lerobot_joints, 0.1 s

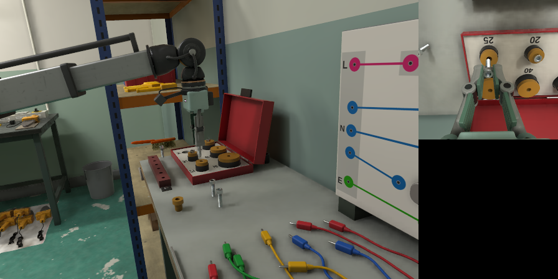R joints 11 98 165 166 0 -98 -10, 819 -143 107, -1 0 -100, 1 100 0, 13. Torso joints 524. Camera 611 -871 310, 30 92 -26, 94 -33 -8
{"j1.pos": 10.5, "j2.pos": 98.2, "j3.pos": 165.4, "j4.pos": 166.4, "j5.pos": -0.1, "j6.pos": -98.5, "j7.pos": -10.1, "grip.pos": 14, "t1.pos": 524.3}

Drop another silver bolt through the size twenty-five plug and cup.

{"j1.pos": 10.4, "j2.pos": 97.8, "j3.pos": 166.7, "j4.pos": 167.7, "j5.pos": -0.1, "j6.pos": -98.0, "j7.pos": -10.0, "grip.pos": 0, "t1.pos": 524.4}
